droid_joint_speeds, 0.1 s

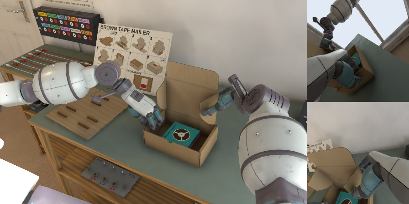R joints 43 49 -34 89 86 -46 27, 746 -253 157, -6 75 -66, 100 1 -8, 51, tips 21 16 153, 30 87 155, 5 87 155. L joints 52 28 -55 96 68 -58 -48, 638 -60 66, 22 -11 -97, 2 99 -11, 3, tips 21 -45 153, 28 -68 154, 5 -69 154. Torso joints 545. Base. Camera 56 -500 710, 66 47 -59, 54 -84 -6

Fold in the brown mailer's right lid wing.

[0.01, -0.01, -0.01, 0.01, -0.03, 0.00, 0.03, 0.65, 0.000, 0.000, 0.000, 0.000, -0.034, 0.000, 0.000, -0.016, 0.000, 0.00, 0.00, 0.00, 0.00, 0.01, 0.00, -0.01, 1.00, 0.000, 0.000, 0.000, 0.000, 0.000, 0.000, 0.000, 0.000, 0.000, 0.000, 0.000, 0.000, 0.00]
